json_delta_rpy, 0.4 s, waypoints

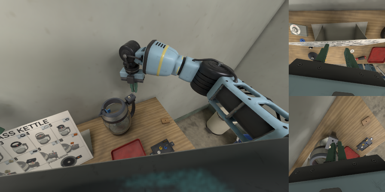R 509 -4 268, 0 -1 -100, -32 -95 1, 8. L 312 515 301, -1 0 -100, 9 -100 0, 48. Base. Camera 95 -9 641, 69 -8 -72, -12 -99 0

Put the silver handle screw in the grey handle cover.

{"right": {"position": {"x": 6.4, "y": 19.4, "z": -16.0}, "rotation": {"roll": 0.1, "pitch": -0.4, "yaw": 0.0}, "grip": 0.00}, "left": {"position": {"x": 0.9, "y": -0.7, "z": 0.1}}, "base": {"forward": -0.1, "left": 0.2, "turn_left": 0.0}}
